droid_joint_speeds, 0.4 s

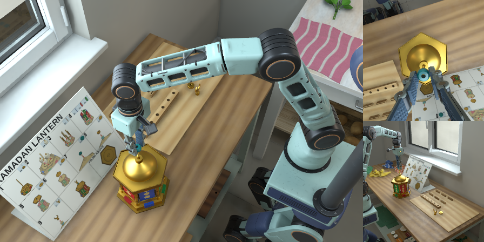R joints -36 27 -4 81 2 72 33, 480 297 284, 0 0 -100, 1 100 0, 26. Torso joints 343. Base. Camera 70 757 1242, 29 -51 -81, -87 -50 1

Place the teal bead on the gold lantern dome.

[0.00, 0.01, 0.00, 0.04, 0.00, -0.05, 0.00, 1.00, 0.000, 0.000, 0.000, 0.000]
